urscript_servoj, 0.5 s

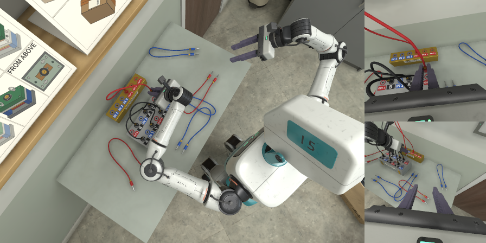R joints 101 67 -59 116 -78 81 15, 467 -205 316, 54 45 -71, 64 -77 0, 50. L joints 94 29 -81 97 -129 94 80, 627 160 180, 67 20 -72, 29 -96 0, 12. Torso joints 324. Base. Camera 255 284 1085, 17 -15 -97, -66 -75 0
servoj([1.7564, 1.1684, -1.0211, 2.0242, -1.3551, 1.4087, 0.2636]) # right
rq_move(155) # right
servoj([1.6409, 0.5121, -1.4179, 1.7002, -2.2552, 1.6434, 1.3958]) # left
rq_move(232) # left
set_torso([0.324])
set_base([0.000, 0.000, 0.0000])

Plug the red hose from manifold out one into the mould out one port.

servoj([1.7569, 1.1668, -1.0211, 2.0235, -1.3541, 1.4108, 0.2636]) # right
servoj([1.5781, 0.5206, -1.4537, 1.7229, -2.3139, 1.6051, 1.4361]) # left
rq_move(254) # left
set_base([0.000, 0.000, 0.0002])
